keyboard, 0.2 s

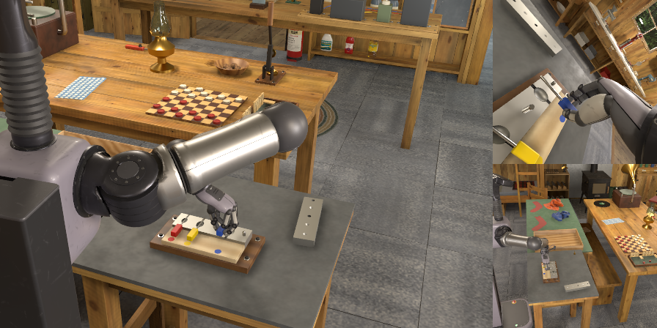R -31 735 998, 0 100 0, 95 0 -33, 9, tips 12 27 104, 20 50 105, 5 49 105, -8 36 47. Base. Camera 816, 2 49 87, 100 -3 0

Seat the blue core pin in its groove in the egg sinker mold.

> f6 x9
